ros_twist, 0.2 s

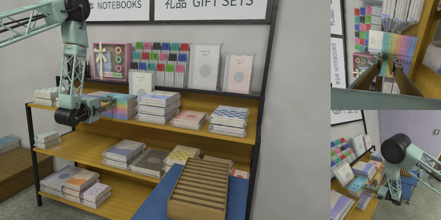R 668 601 278, 64 76 0, 0 0 -100, 21. Base. Camera 542 -752 590, 31 91 -26, 95 -31 4

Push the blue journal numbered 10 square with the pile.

twist: {linear: {x: 0.002, y: 0.002, z: 0.000}, angular: {x: 0.02, y: -0.01, z: 0.01}}
gripper: {position: 0.031}
cmd_vel: {linear: {x: 0.000, y: 0.000}, angular: {z: 0.00}}
